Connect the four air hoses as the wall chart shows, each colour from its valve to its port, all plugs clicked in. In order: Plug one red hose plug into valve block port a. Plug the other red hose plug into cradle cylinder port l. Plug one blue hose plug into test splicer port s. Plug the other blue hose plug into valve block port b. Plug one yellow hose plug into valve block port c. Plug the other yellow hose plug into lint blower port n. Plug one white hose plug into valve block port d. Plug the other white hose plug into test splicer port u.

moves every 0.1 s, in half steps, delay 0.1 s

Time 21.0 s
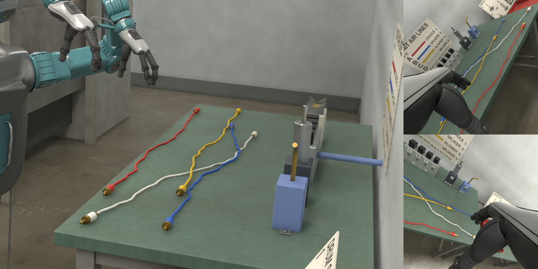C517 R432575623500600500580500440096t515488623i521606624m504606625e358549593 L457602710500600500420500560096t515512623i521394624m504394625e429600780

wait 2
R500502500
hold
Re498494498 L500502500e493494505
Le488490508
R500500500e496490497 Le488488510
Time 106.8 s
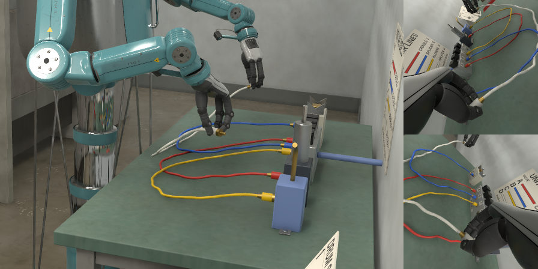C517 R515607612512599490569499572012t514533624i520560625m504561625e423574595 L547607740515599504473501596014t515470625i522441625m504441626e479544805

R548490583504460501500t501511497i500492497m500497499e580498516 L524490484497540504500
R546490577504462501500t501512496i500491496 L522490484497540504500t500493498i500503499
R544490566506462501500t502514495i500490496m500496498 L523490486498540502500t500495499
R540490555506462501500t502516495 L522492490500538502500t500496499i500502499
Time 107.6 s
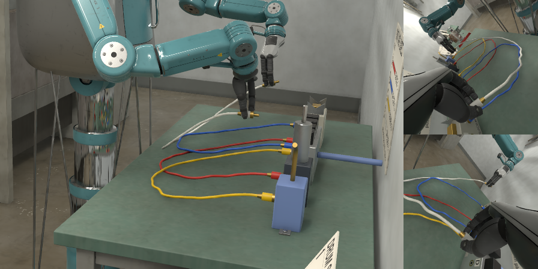C517 R535603639512599501524496597012t514533624i521559625m504561625e456569602 L559603734511599494524504597014t516470625i521441626m504442626e497549789

R562488509t503520493e558460496 L557488483t500494498i500503499
R536492495e535472491 L535492489m500502499
R513496495t502519493i500487495m500494498 Lt499499500i500498500m500498500
Rt502515495i500489496m500496498 Li500498501m500498500
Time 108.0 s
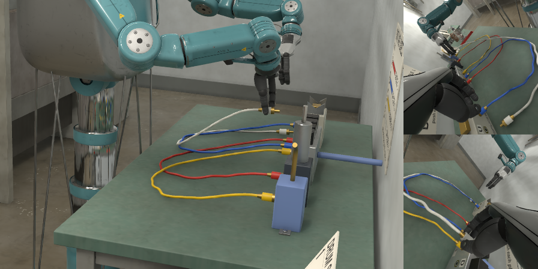C517 R546601641512599501524496597012t514533624i521559625m504560624e468562604 L569600730510599494524503597006t516464623i521443625m504443625e507548780

Rt501513496i500491497m500497499 L500500502500500500500
R500500500t501512496
hold
hold
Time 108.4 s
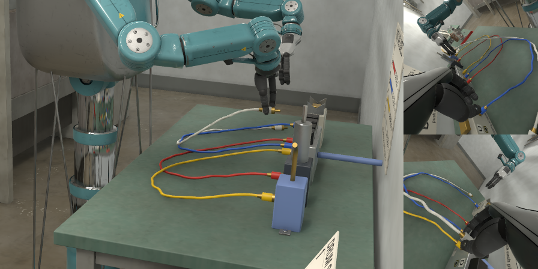C517 R546601641513599501525496597013t514533624i521559625m504561625e469562604 L569600731510599494524503597010t515466624i521441626m504441625e507548779

hold
Rt502514496
Lt500503500i500497500m500497500
L503502507500494500500t500508500i500491500m500491500
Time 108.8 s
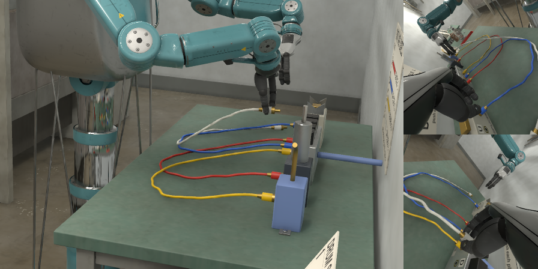C517 R546601641513599501525496597013t514533624i521559625m504561625e469562604 L569600731510599494524503597010t515466624i521441626m504441625e507548779

L503502515500486500500t500508500
L503502523500478500500
L507504528500474500500
L508504530500472498500
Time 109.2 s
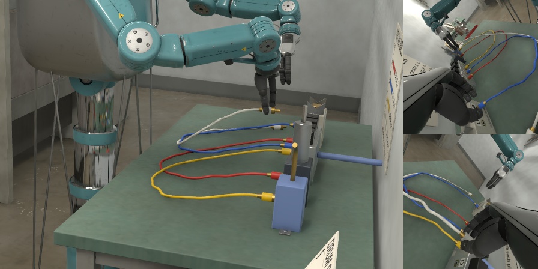C517 R546601641513599501525496597013t514533624i521560625m504561625e469562604 L569601734511599495513503599026t515473624i521432626m504432625e505548782

L508504532500470498500
L508502530500470500500
L507502528498474500500
L506502522498480500500
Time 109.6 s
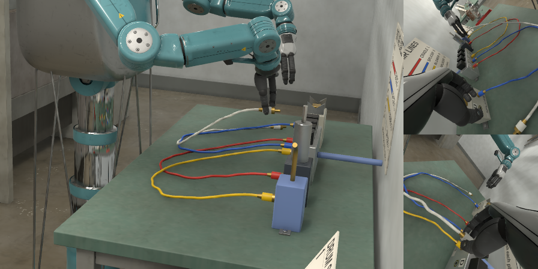C517 R546601641513599501525496597013t514533624i521560625m504561625e469562604 L571601741512599498491503600027t515474624i521432626m504432625e500548787

L503502515500484500500
L502502509
hold
hold
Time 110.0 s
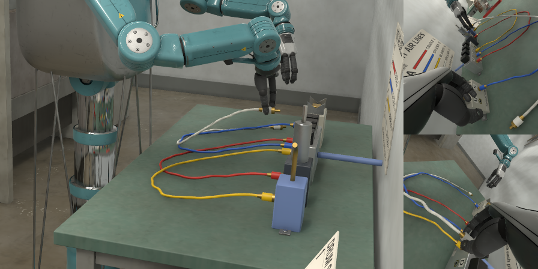C517 R546601641513599501525496597013t514533624i521560625m504561625e469562604 L572602744513599499482504598027t515474624i521432626m504432625e498548790

hold
R500504500 L500504500
R500514500e503512496 L500514500e498520498
R500530500e504528493 L500530500e497540495
R500544498e504540493 L498544498e497552495
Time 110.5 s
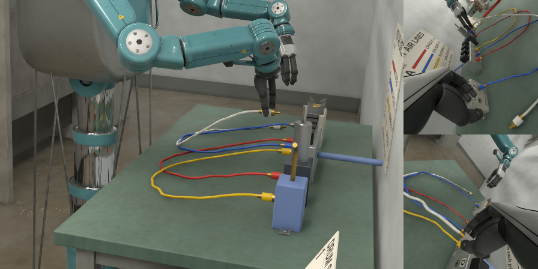C517 R546603641513599501525496597013t514533624i521560625m504561625e469562603 L572604744513599499482504598027t515474624i521432626m504432625e498549789

R500552500e501542494 L500552500e497554493
R500550500e501542496 L500552500e499552494
R500544500e503542496 L500546500e498548498
R500540500e503542495 L500540500e500546500
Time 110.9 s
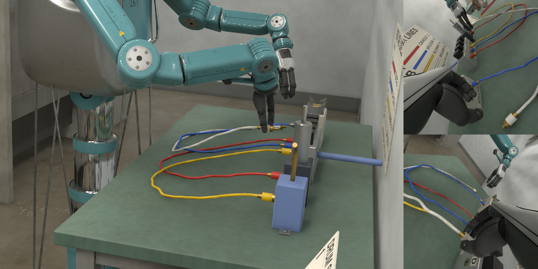C517 R546613641513599501525496597013t514533624i521560625m504561625e469571602 L572615743513599499482504598027t515474624i521432626m504432625e497561788

R500540500e503542495 L500540500e500544502
R500540500e503542495 L500542500e500544500
R500538500e503542495 L500540500e500544502
R500540500e504542493 L500540500e500546500
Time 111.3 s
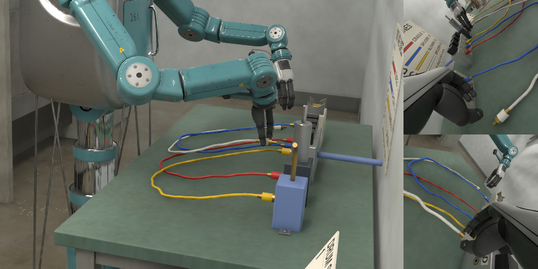C517 R546622641513599501525496597013t514533624i521559625m504561625e469580601 L572624743513599499482503598027t515474624i521432626m504432625e497570788

R500540500e504542493 L502538500e500546502
R500534500e504542491 L500534500e500544502
R500524500e504536489 L500524500e501538506
Le499520504
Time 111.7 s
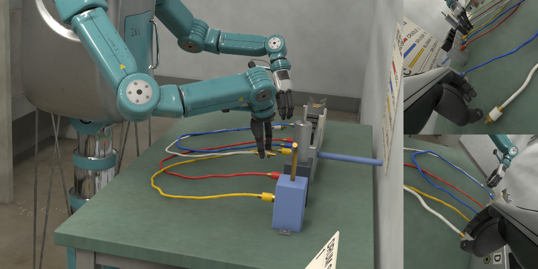C517 R546630641513599500525496597013t514533624i521559625m504561625e469590599 L572631743513599499482504598027t515474624i521432626m504432625e497580788

R500500500
hold
hold
L500502500
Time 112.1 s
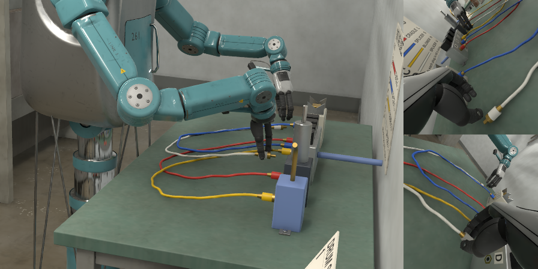C517 R546630641513599501525496597013t514533624i521559625m504561625e470592598 L572632743513599499482504598027t515474624i521432626m504432625e497582789

L498504502
L492512511500498500500
L486524520
L483534523
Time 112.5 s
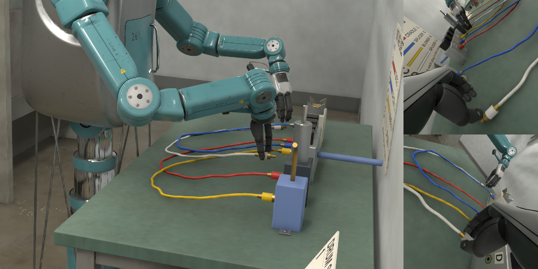C517 R546630641513599501525496597013t514533624i521559625m504561625e470592598 L571633745513599499482504598027t515474624i521432626m504432625e496582789

L486538520500498500500
L492536511
L497530504
L500520502
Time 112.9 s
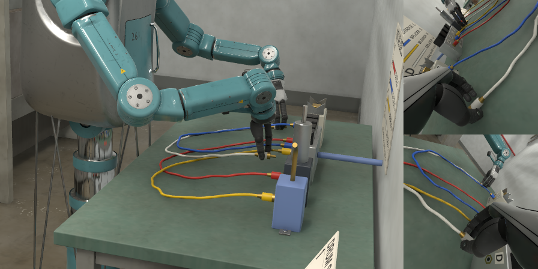C517 R546630641513599501525496597013t514533624i521559625m504561625e470592598 L568641748513599499481504598027t515474624i521432626m504432625e493584790

L500508500
hold
Lt500501501
Lt500499501i500504500m500503500
L498506500t500496501i500506500m500505500
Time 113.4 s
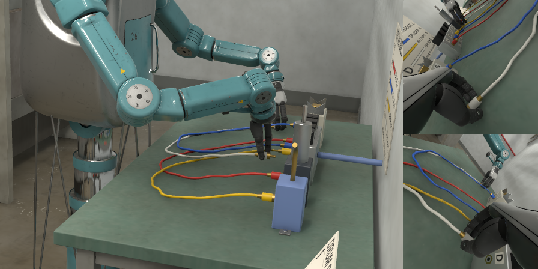C517 R546630641513599501525496597013t514533624i521559625m504561625e470592598 L568642748513599499481503598026t515473624i521432626m504432625e493585790

L500506500i500506500
Lt500495500i500506500m500505500
L500506498t500493500m500505500
Lt501485496i500509497m500504499
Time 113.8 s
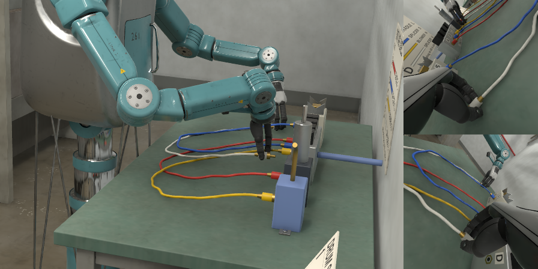C517 R546630641513599501525496597013t514533624i521559625m504561625e470592598 L568641749513599499481503598018t515471625i521439626m504438625e493585790

Rt503513496i499490496m501495498 Lt502475491i499516494m500507497
L499504496500502500500i499515494
L498486491500510500500t502483494i499511496m500505498
L499466484500522500500t503486495i499510496m500504498
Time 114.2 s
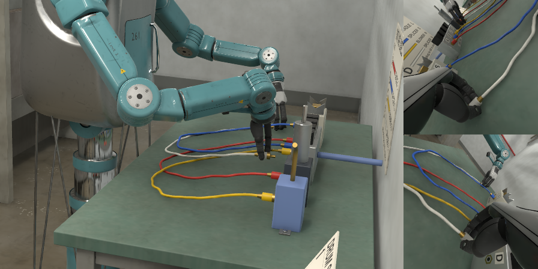C517 R546630641513599501525496597012t515532624i521559625m505561624e470592598 L568641748513599500482503598012t514467624i521441625m504440625e493585790

Rt502515495i499490496 L502454472498530500500t502491498i500507498m500502499
Ri499489496 L500458459500534500500
L500470449500536500500t501490497
Rt502516495 L501480443500534500500i499507497
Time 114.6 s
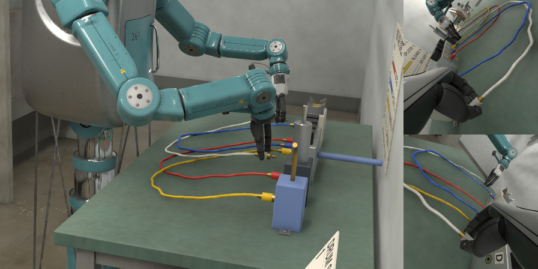C517 R546630641513599501525496597012t515532624i521559625m505560624e470592598 L568633741513599497504503600013t515468625i522441626m504440625e498582788

L501488447500530502500
L501494457500522502500t502491498
L501498476500512500500t502489497m500503499
Lt502487496i500509497
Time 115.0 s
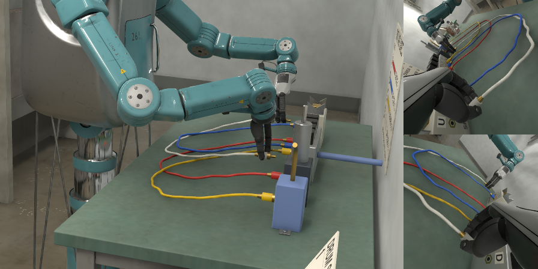C517 R546630641513599501525496597012t514533624i521559625m505560624e470592598 L568631731511599494523503597013t515468624i521441625m504439625e506582780

Lm500504498
Lt502486496i499510497
R502500498 L502500498
R513500497 L513498495
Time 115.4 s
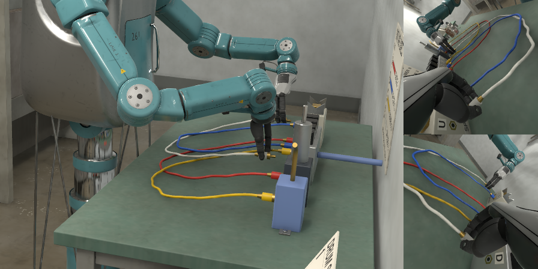C517 R546630641513599501525496597012t514533624i521559625m505560624e470592598 L568631731511599494524503597013t515468624i521441625m504440624e506582779

R526500495500502502500 L526498493
R532498494500504502500 L532498492
R530498494 L530498492500498500500
R524498495500502500500 L526498493
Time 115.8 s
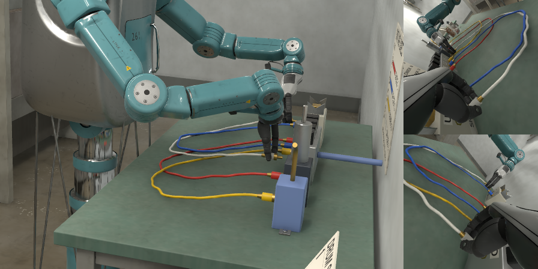C517 R551630640511599500526497596012t514533624i521559625m505560624e473590600 L574630729511599494524503597013t515468624i520441625m504440624e510581776

R517498497 L520498494t502488496i500509497m501503499
R511498498500502498500 L513498497
R504500499 L504500499
hold
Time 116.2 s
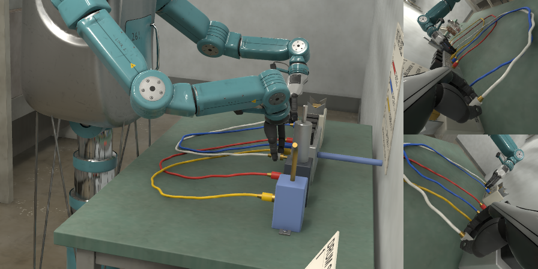C517 R555630639512599501527496596012t514533624i521559625m505560624e476588601 L577630728511599494523503597013t515468624i521441625m505440624e513579772

Lt501486496i500510496
R500500500 Lm500504499
R504500499500500502500 L504500499502502502500i499511496
R506500499500498502500 L509500498501504504500t502485496
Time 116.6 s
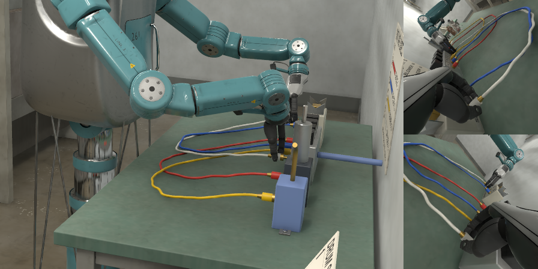C517 R555630639512599500527496596012t514533624i521559625m505560624e476588601 L577630728511599494523503597013t515468624i522441625m505440625e513579772

R511500498 L513500497501504504500
R513498498 L513500497
R509498498 L509500498t502486496i500510497
R504500499 Lt501488496m500503499
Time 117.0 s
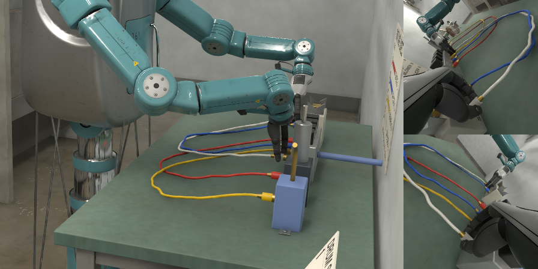C517 R557630639511599501527497596012t515533624i521559625m505560624e479586602 L580630728509599495525503597013t516468624i521440625m505440625e517577768

Lt500487496
Rt501517495
Rt502522492i499485494m499494497 Lt501482494i499514495m500505498
R503502496t503532485i499478490m500490495 L506502501t502471488i498521491m500509496
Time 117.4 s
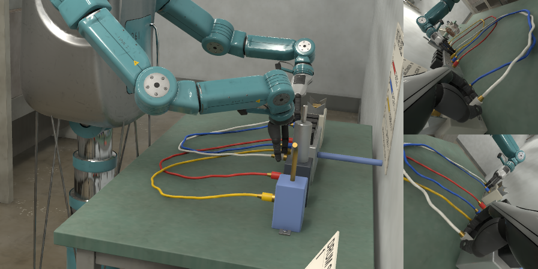C517 R557630639511599500527497596012t515533624i521560625m505560624e479586602 L580630728509599495525503597013t516468624i522440626m505440625e517577768

R507502495t504533485i499477490 L508502502t503466484i498524489m500511495
R511502494m500490496 L512500500t503466484i498525489
R516500493t503533485 L518500500i500525488m500512495
R518500491 L520500500
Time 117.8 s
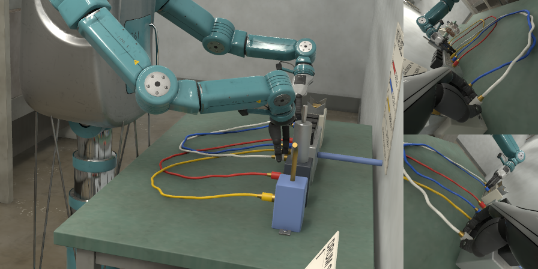C517 R557630638511599501526496596011t516533624i524559625m505560624e480585603 L580630728508600495525503597011t516466624i522441626m504440625e518576767

R518500491 L518500500
L518498502
hold
hold
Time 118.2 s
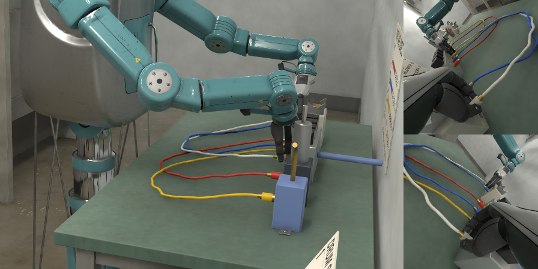C517 R558630638511599501526496596011t516533624i524559625m504561624e481584603 L581630728508600495526503597011t516466624i520440626m503440625e520575764

R518502493 L520500500
R524500493 L527500499
R528500492 L533500499t503467484i500525489m501511495
R529500490t503534484i496478490 L533502499
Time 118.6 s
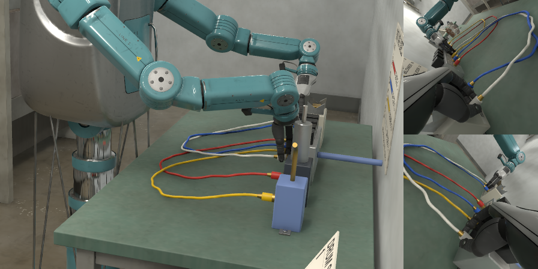C517 R559630638510599501526496597011t518534624i524559625m504560624e482583604 L583630727508600495526503596011t516466624i520440626m504440625e521574763

hold
hold
hold
R509502496t501526489i504481492m500492497 L512502500t502474489i501520492m500509496
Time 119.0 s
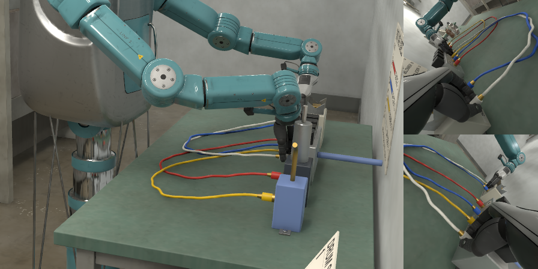C517 R560630638510599501525496597011t517534624i516560625m504560624e483582605 L583630728507600494527503596011t517465624i519439626m504439625e523572760

R498502502t500509497i502494498m500497499 L500502502t500491497i501507498m500503499
R496500501t500499500i499500500m500501500 L498500502t500501500i500499500m500499500
R494496501t500499500i498501500 L495494503t500501500i499498500
R489482502t501499500i499502500m500502500 L491480504t500501500i499498500m500498500
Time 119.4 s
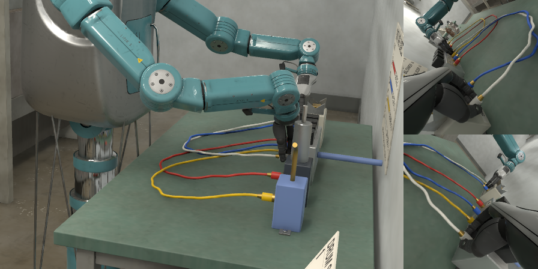C517 R560630638511599500526497596014t517532624i517561625m504562625e481584603 L583630728509599495526503597014t516467624i520438626m504438625e520575765

R479464502t501498500i499502500m500502500 L482464509t501501500i499498500m500498500
R460450498t500494500i499505500m500506500 L463450521t500505500i499494500m500494500
R438444493t499489500i500511500m500511500 L446442534t499511500i500490499m500489500
R424440493t498488500i503512500m500511500 L436440542t499513500i501489499m500489500
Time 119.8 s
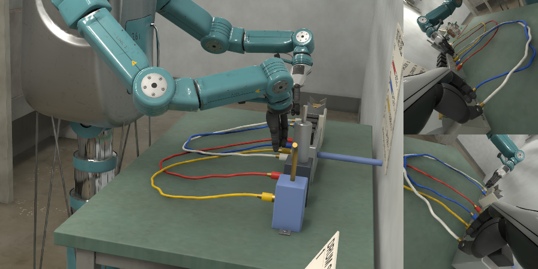C517 R553621637512599500527497596021t517529624i515564625m504565625e478586599 L577621731509599495525503597021t517470624i519434626m504434625e516576772

R418440491 L432442545t499510500i502492499
R420444492t499496500 L432444545i502496500m500497500
R428450493i503501500 L438448542
R442460494 L450460533
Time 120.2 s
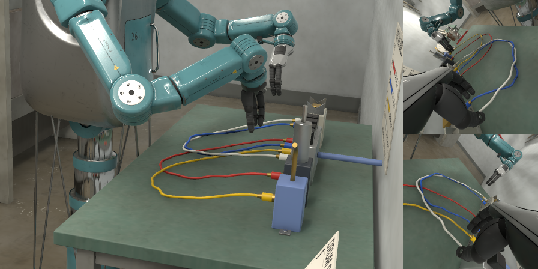C517 R537609636512599500527497596041t515519624i519575625m504575625e467589590 L563609740510599495525502597041t516481624i521425625m504425625e505575788

R458472495 L465472523e474478538
R478484498 L481484512
hold
hold
